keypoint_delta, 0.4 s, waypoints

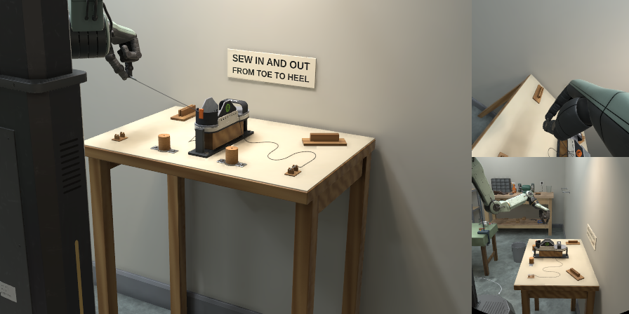R -308 402 1898, 29 95 -8, 57 -10 81, 0, tips 19 47 148, 22 66 150, 8 53 82, -14 50 73. Base. Camera 1380, 0 33 95, 100 -1 0

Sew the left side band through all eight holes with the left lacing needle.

R427468539489504506489505506t500503500i500497499m500500500r500500499
